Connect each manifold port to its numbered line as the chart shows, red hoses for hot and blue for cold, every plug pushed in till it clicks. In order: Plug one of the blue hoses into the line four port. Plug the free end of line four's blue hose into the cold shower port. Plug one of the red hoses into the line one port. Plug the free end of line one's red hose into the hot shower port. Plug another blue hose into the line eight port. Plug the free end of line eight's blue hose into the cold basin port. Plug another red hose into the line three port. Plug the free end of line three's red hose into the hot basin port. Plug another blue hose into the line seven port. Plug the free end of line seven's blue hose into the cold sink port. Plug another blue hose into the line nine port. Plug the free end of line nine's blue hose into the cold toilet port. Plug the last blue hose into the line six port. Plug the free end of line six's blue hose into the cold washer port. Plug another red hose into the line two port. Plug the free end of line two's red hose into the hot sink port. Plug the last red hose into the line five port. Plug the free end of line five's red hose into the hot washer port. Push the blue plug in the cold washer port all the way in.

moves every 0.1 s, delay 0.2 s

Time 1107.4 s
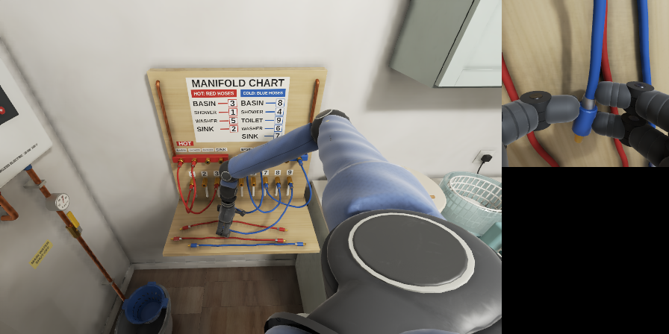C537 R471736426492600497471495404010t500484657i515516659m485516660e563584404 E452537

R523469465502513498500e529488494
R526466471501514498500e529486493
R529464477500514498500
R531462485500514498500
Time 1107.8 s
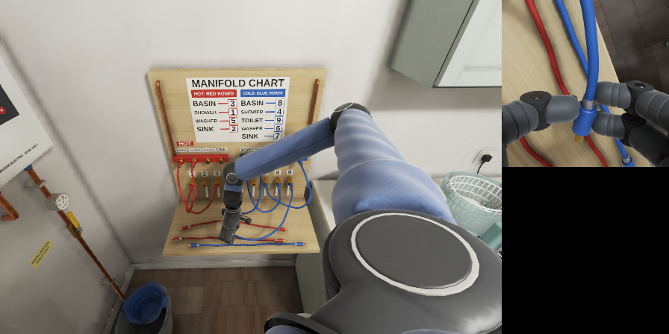C537 R479724411494600503455500411010t500484657i515516659m485516660e576578402 E452537

R532460494499515499500
R532460501498515499500
R531459506498514499500
R530459511499514499500
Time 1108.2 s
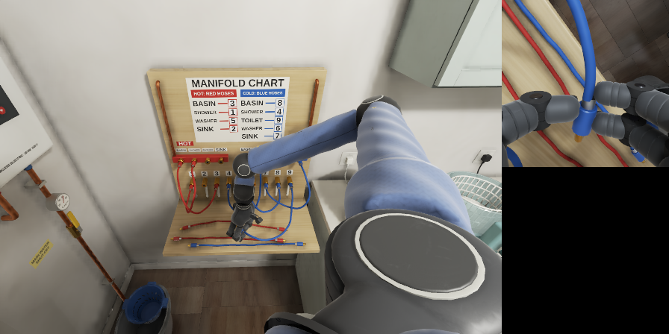C537 R493707404496600505436502423010t500484657i515516659m485516660e592571397 E452537

R529460516499514499500
R527460519498514499500
R525460522498513499500
R525462525499513499500
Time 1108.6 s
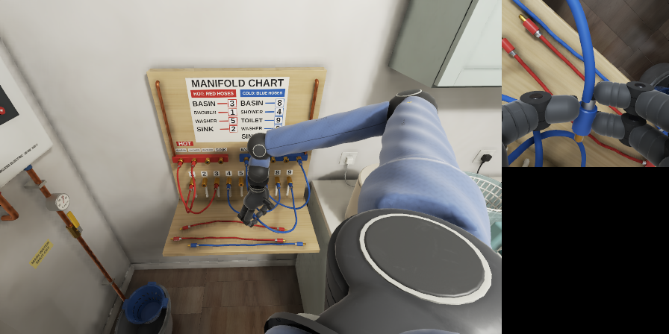C537 R506690409498600505421501439010t500484657i515516659m485516660e607564389 E452537

R524462528499514499500
R522464530498513499500
R521465532499513499500
R516473527499511499500
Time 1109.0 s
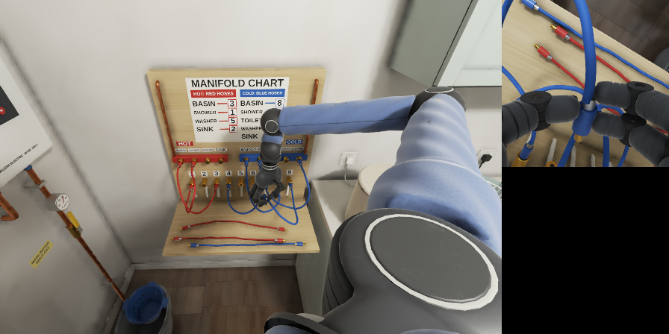C537 R517673420498600503410500457010t500484657i515516660m485516660e617561382 E452537

R508486516499506499500
R503493508500503499500
R502495506501502499500
R502495506501502499500
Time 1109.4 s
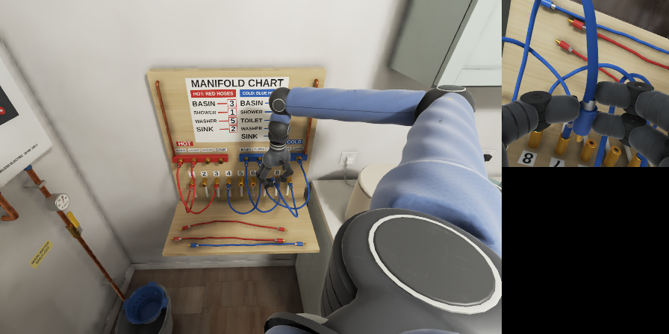C537 R524663432499600501404499471010t500484657i515516660m485516660e619559381 E452537

R503495506500502499500
R503495506500502500500
R503495506500502500500
R503495506500502500500
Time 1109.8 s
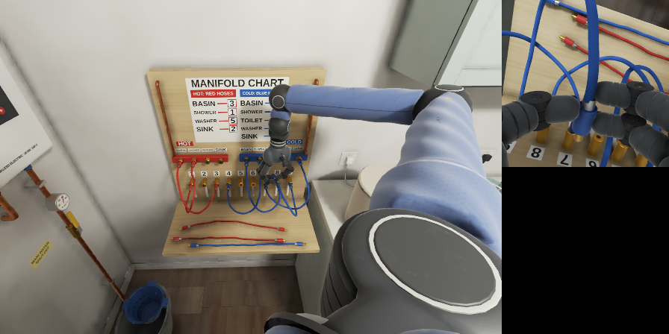C537 R526661435500600501403500474010t500484657i515516660m485516660e618559381 E452537

R502495506500502500500
R502495506500502500500e497497502
R502497510500502500500
R502503525500502500500
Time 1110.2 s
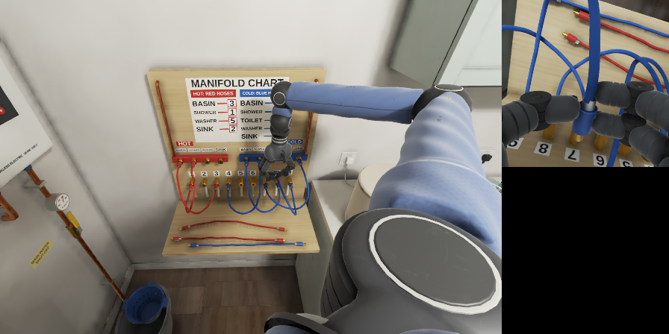C537 R527660439500600501403500477010t500484657i515516660m485516660e618559382 E452537

R502510539500503500500
R501513540
R500513532
R500509521
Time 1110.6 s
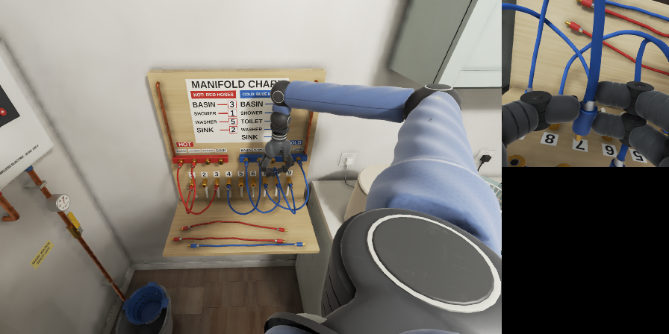C537 R528663450500600500402500481010t500484657i515516660m485516660e613560385 E452537

R500504512
R501500504
hold
Re495492503
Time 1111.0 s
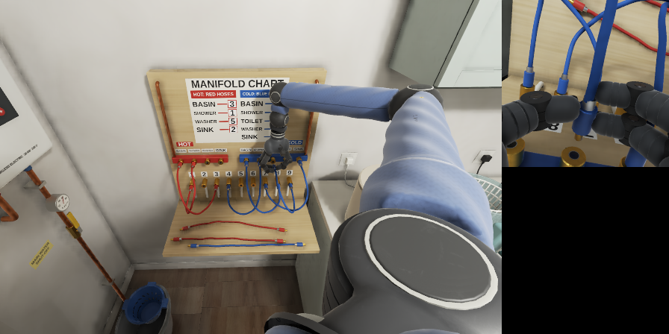C537 R528668461500600500402500481010t500484657i515516660m485516660e607561388 E452537

hold
R499499500502500500500
R499500503508500501500
R499499506513499502500
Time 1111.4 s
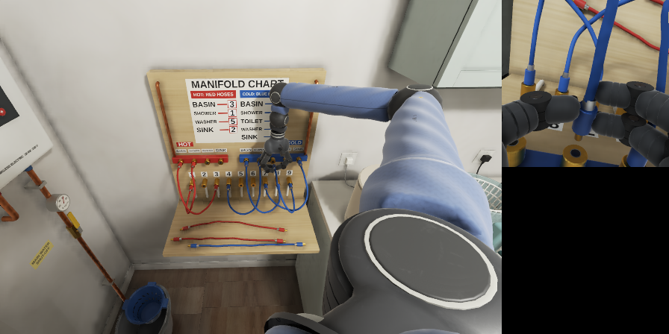C537 R528668462500600500402500481010t500484657i515516660m485516660e607561389 E452537

R501498506509499502500
R500497505
R499498505
R499498504501500500500
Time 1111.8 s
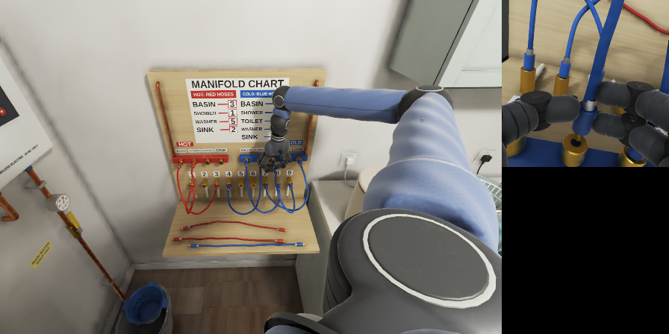C537 R528669465498599513402501481010t500484657i515516660m485516660e611561386 E452537

hold
hold
R500498498
hold
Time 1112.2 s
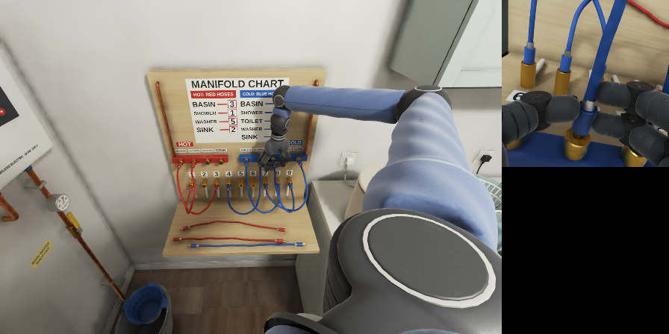C537 R528669467498599514402501481010t500484657i515516660m485516659e611561386 E452537

R500498501
R500498503
R499498504
R499498505
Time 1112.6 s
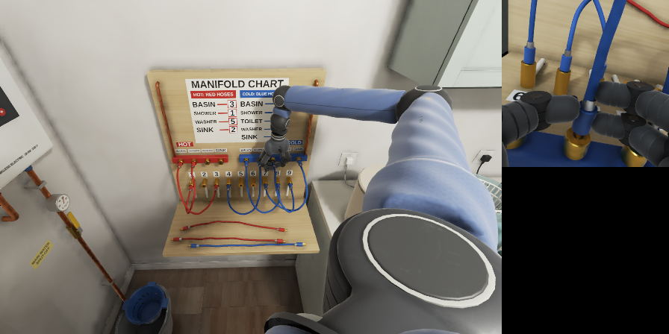C537 R528669467498599514402501481010t500484657i515516660m485516659e611561386 E452537

R500498506
R500497507
R499497508
R499498510
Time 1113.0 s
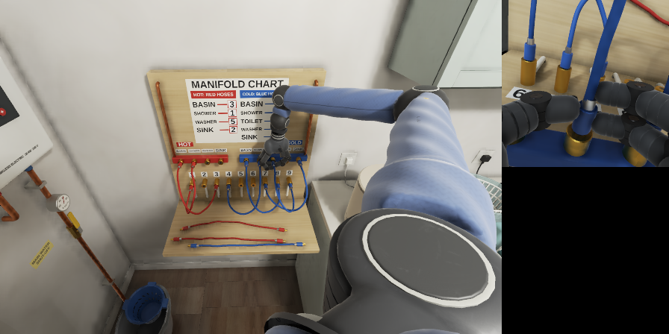C537 R528669469498599514402501480010t500484657i515516660m485516659e610561388 E452537

R499498511
R500499499
R500498497
hold
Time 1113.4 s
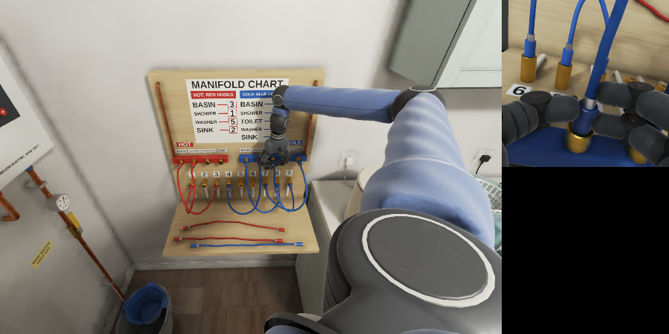C537 R528669472498599514402501480010t500484657i515517660m485516659e608562389 E452537

R500497498
hold
hold
Rt500512494i500488494m500487495
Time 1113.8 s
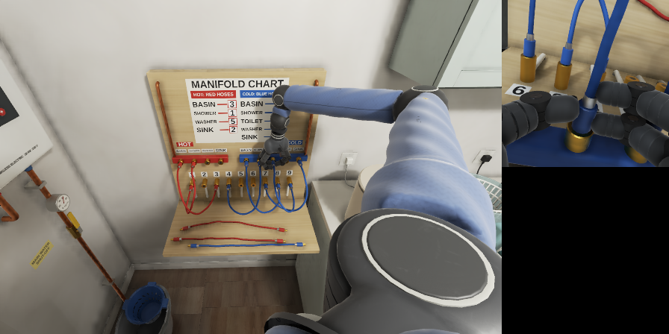C537 R528669470498599514402501481010t500484657i515517660m485516659e609561387 E452537

R500497498t500509495i500491495m500491496
Rt500500499i500499498m500499499
Rt500492501i500506499m500507500
Rt500490502i500508500m500509501
Rt500490502i500508500m500510501
Rt500495501i500504501m500505501
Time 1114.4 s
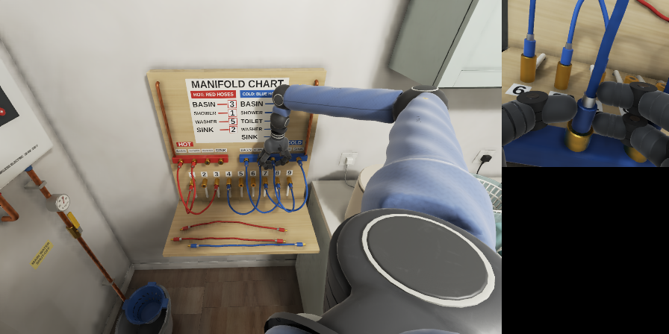C537 R528669470498599514402501481018t500479657i515520659m485519659e609561387 E452537

Rt500499500i500501500m500501500
hold
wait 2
R500498497
hold
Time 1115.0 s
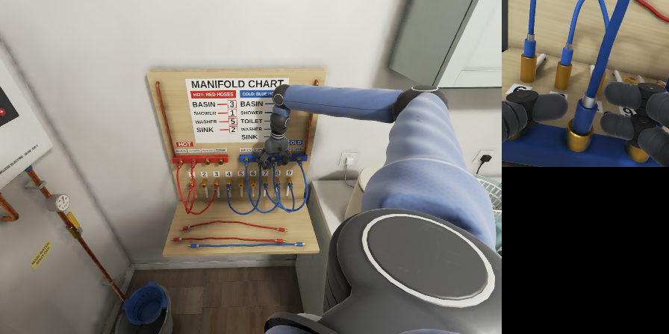C537 R528669470498599514402501481030t500473659i515526660m485525660e609561387 E452537

R500494493
R500488488
R500485482500504501500
R500486476500510502500
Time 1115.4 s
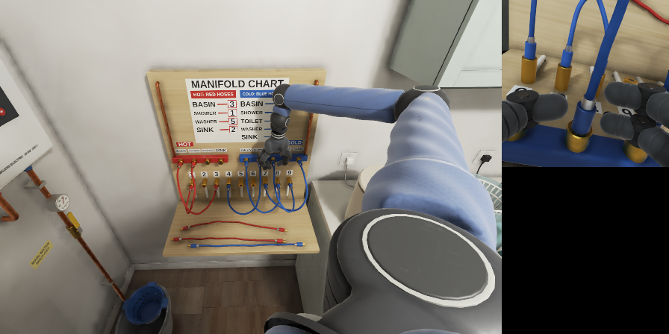C537 R528667468498599514402501481029t500473659i515526660m485525660e610561387 E452537

R501489471501515502500
R503492468501517502500
R506498466501517502500
R509503465501518502500
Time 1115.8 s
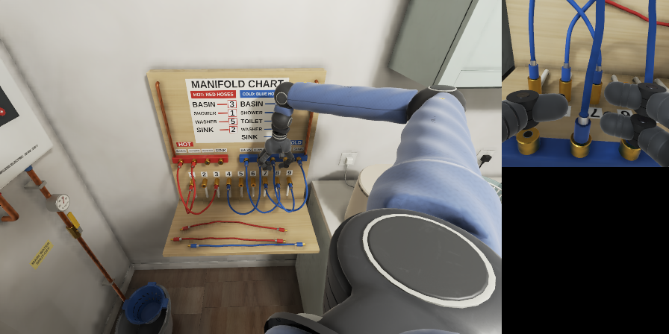C537 R528663458498599516400498498029t500473659i515526660m485525660e616560383 E452537

R511507466501518501500
R512511466501517501500
R514515467501518501500
R515518467501518501500
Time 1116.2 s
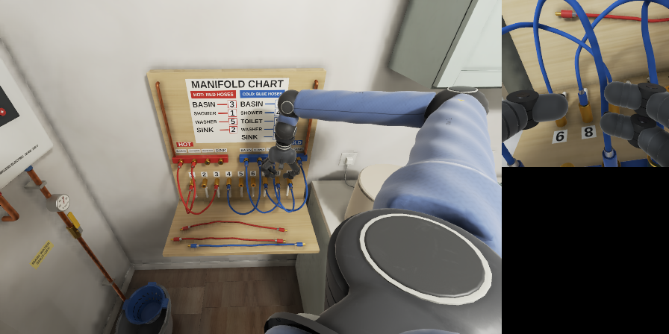C537 R532665443501598519403496525029t500473659i515525660m485525660e623559377 E452537

R515521468501518501500
R515523469501518501500
R516525471501517501500
R515527472501517501500
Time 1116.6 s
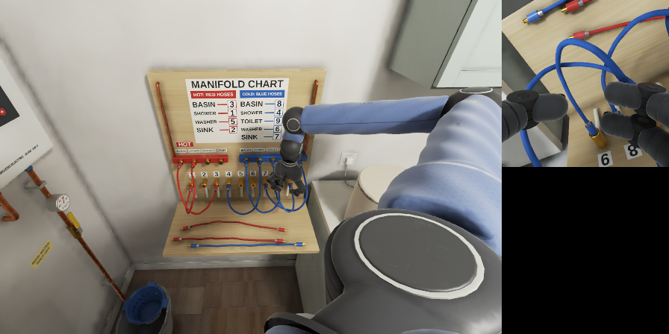C537 R538674430505598520414494551029t500473659i515525660m485525660e629558372 E452537

R515529473501518500500
R514529475501518500500
R513530477501518500500
R512531480501518500500
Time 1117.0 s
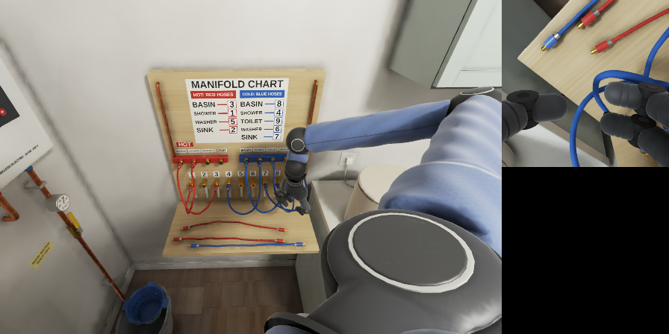C537 R545688418510597520432492573029t500473659i515525660m485525660e630558371 E452537

R511531483501517500500
R511531485501517499500
R509532488500518499500
R507533492500518499500
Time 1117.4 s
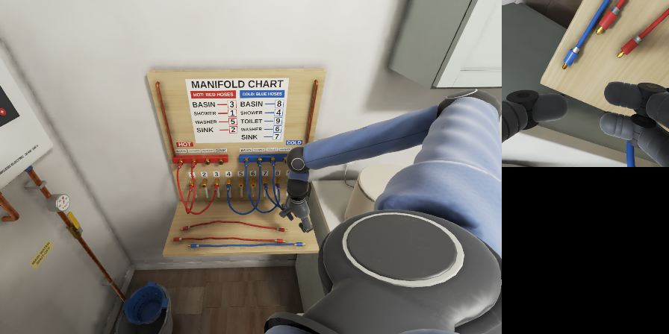C537 R551702410516597518454491588029t500473659i515525660m485525660e628560373 E452537

R505533495500518499500
R505532499500518499500
R503529502500516499500e480512515
R502526504499514499500
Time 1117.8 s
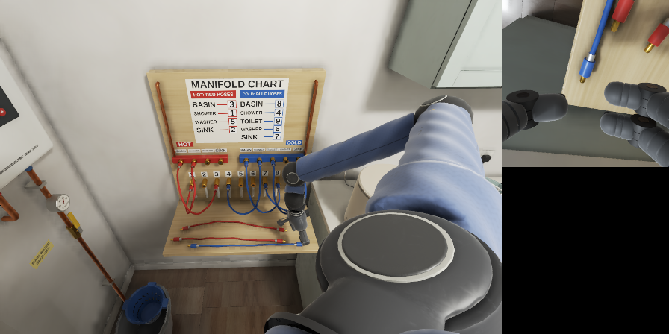C537 R554718407522597513481492598029t500473659i515525660m485525660e620565380 E452537

R500519506500512500500
R501514504500508500500
R500507502500504500500
hold
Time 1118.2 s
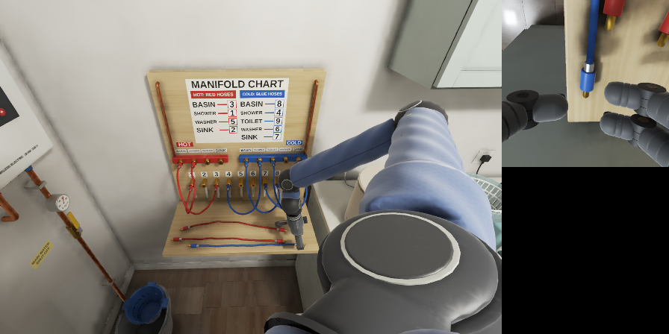C537 R555729409525597507501493600029t500473659i515525660m485525660e612571385 E452537

hold
hold
hold
R499509500t500501500
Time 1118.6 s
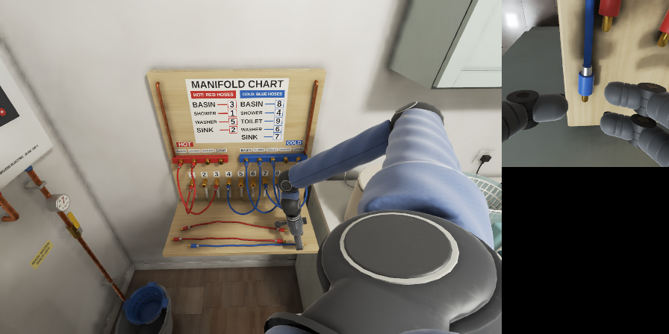C537 R555730410525597506503493600029t500473659i515525660m485525660e610572386 E452537

R499520501500500499500t500504499i500497499m500497499
R499520501t500504500i500497500m500497500
R500515500t500503499i500497499m500497499
R500513499t500507497i500494498m500494498
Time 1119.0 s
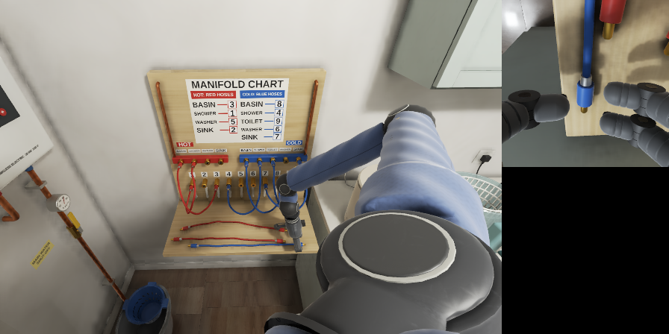C537 R555736411526596506503493600026t500475658i515524660m485524660e607574388 E452537

R501513499t500500499i500499500m500499500
R501510500t500503499i500497499m500496499
R500505499t500497502i500502501m500502501
R499501499m500502501
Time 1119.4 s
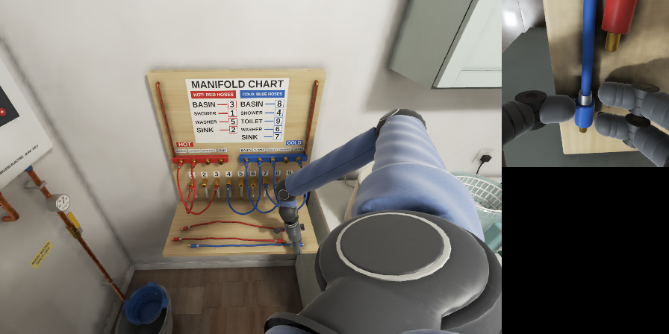C537 R555743411526596506503493600018t500479657i515520659m485520659e604578389 E452537

Ri500502503
Rt500503501i500499503m500497501
Rt500504501i500498502
Rt500505501i500497502m500495500
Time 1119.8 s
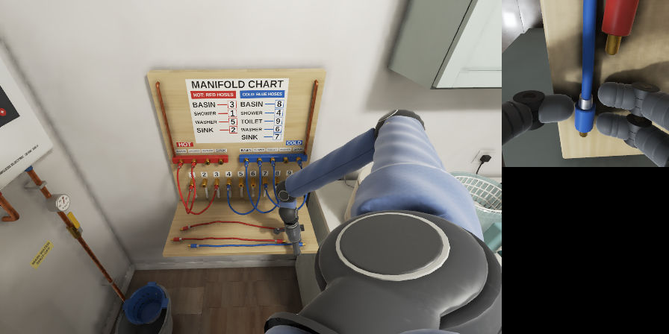C537 R555744411526596506503493600020t500478658i515520658m485521660e603578390 E452537

Rt500500501i500497502m500495500
R500501498t500498500i500497502m500500499
Ri500496502
hold
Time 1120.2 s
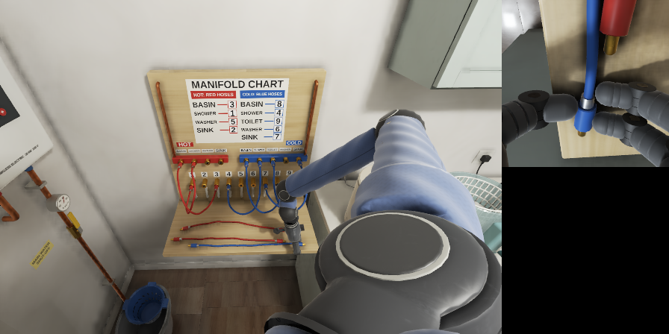C537 R555744412526596506503493600013t500481659i515517659m485517661e604578390 E452537

Ri500497501
Ri500496501
hold
hold
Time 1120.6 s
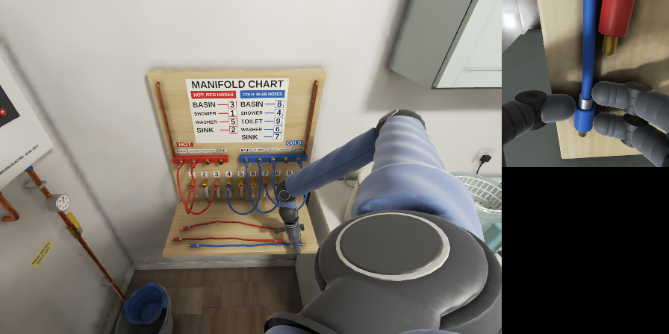C537 R555744412526596506503492600014t500480658i515515659m485518660e604578389 E452537

Rt500504499i500500501m500498500
Rt500509496i500496499m500494498
Rt500514493i500492496m500490495
Rt500514493i500490496m500489495
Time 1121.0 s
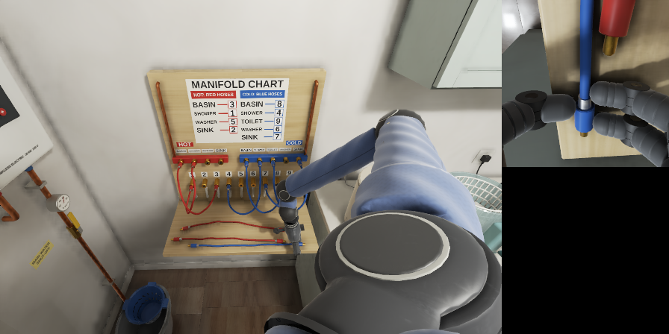C537 R555744412526596506503493600012t500481658i515513658m485518660e604578389 E452537

hold
hold
R500497497t500512493
R500493497m500488494
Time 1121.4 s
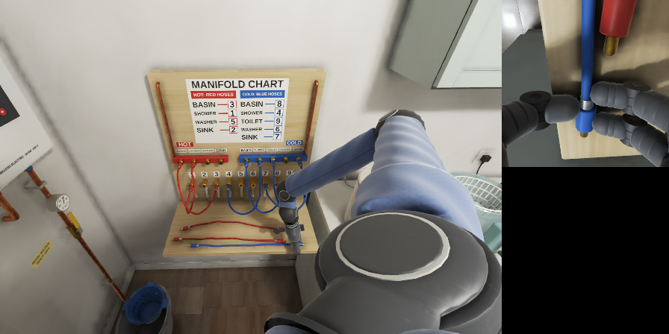C537 R555744412526596506503493600009t500484657i515513658m485517660e604578389 E452537

R500486497t500511494i500490496m500489495
R500480497499499500500t500509495i500492497m500491496
R498483497498494500500
R495489497497490500500e497496502
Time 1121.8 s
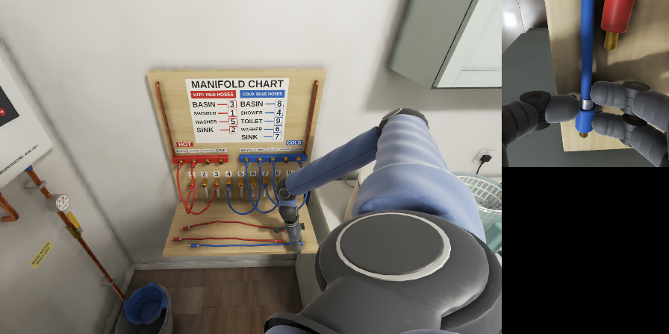C537 R555740411526596506503493600009t500483658i515513659m485517660e605577389 E452537

R493492496496486499500
R492491497495484499500
R492490497495483499500t500510495i500491496m500490496
R490489497495483498500t500511494i500490495m500489495
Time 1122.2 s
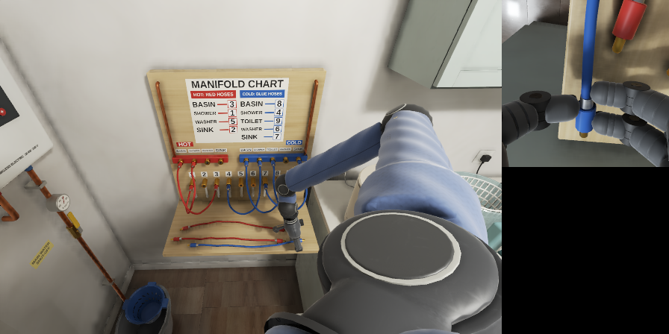C537 R552735410525597506485498599009t500483658i515513659m485517660e606574389 E452537

R489488496495483498500t500513493i500489495m500488494
R487488497495483498500t500514492i500488494m500487493
R486487497495483497500
R484487498495483497500
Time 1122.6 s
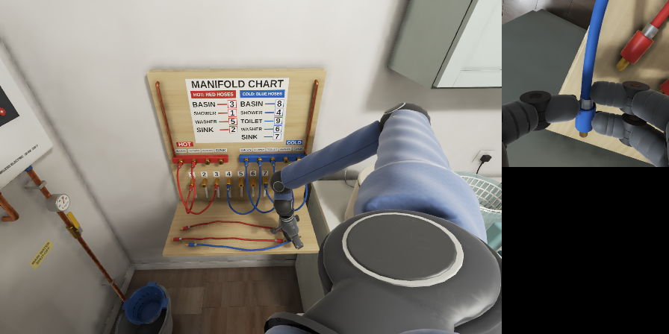C537 R548731409526596505459506591009t500483658i515513660m485517660e605574389 E452537

R482486498495484497500
R480485498495484496500
R477485498496483495500
R475485498496483495500
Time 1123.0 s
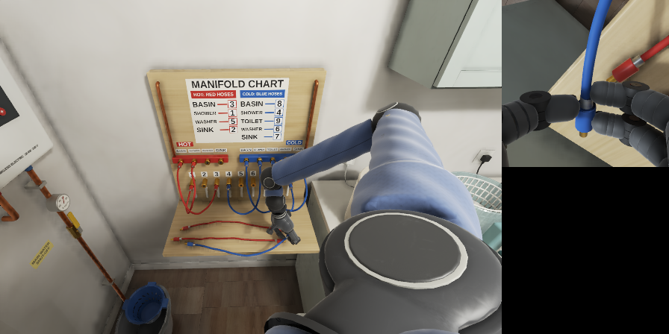C537 R541725409529596504438515577009t500484658i515513659m485517660e601574392 E452537

R471483499496483495500e471503513
R468483499496484495500t500512493i500490495m500488494e465500515
R465482499496484494500t500513493i500489495e461503515
R462482499497484494500t500514492i500488494m500487493e458505514
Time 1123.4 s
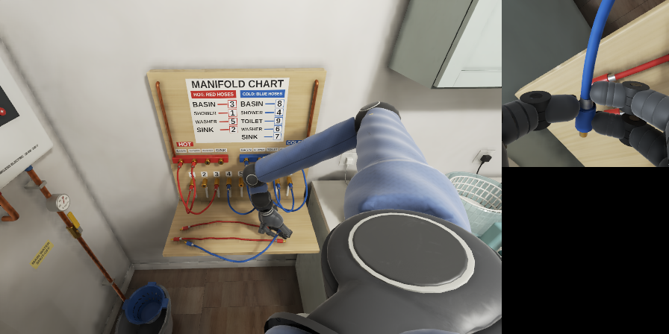C537 R529719409533594507421524557009t500484658i515513660m485517660e590576397 E452537

R464484498497486494500e458502513
R467485498498488495500e453490514
R468486498498489495500t500513493i500489495m500488494e449482514
R461483499498488494500t500511494i500491495m500489495e440479513
